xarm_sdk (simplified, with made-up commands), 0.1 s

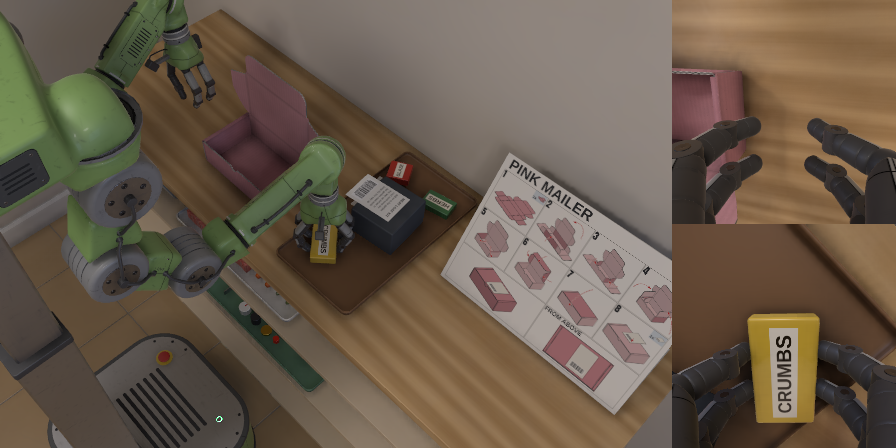R 454 -227 883, 0 0 -100, -69 73 0, 49, tips 18 -32 146, 18 33 146, -18 33 146, -18 -33 146. L 478 234 976, 0 -17 -98, 0 98 -17, 38, tips 18 27 147, 18 -27 146, -18 -27 146, -18 27 147. Base. Camera -137 -885 2110, 42 44 -80, 72 -69 0
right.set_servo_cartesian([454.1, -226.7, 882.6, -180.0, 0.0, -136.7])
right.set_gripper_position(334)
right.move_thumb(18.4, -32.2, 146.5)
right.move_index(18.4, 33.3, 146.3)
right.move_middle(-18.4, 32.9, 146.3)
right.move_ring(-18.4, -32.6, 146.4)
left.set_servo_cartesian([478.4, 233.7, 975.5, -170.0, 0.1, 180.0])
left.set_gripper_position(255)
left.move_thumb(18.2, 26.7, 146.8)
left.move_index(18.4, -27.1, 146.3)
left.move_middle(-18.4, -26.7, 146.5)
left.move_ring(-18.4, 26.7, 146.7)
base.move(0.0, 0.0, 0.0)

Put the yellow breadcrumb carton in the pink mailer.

right.set_servo_cartesian([453.9, -226.7, 890.4, -180.0, 0.0, -136.7])
right.set_gripper_position(235)
right.move_thumb(18.4, -23.2, 144.7)
right.move_index(18.4, 19.7, 143.8)
right.move_middle(-18.4, 19.3, 143.9)
right.move_ring(-18.4, -19.6, 143.8)
left.set_servo_cartesian([478.4, 233.8, 975.6, -170.0, 0.2, 180.0])
left.set_gripper_position(254)
left.move_thumb(18.2, 26.0, 147.0)
left.move_index(18.4, -27.2, 146.3)
left.move_middle(-18.4, -26.1, 146.9)
left.move_ring(-18.4, 26.1, 146.9)
base.move(0.0, -0.1, 0.0)
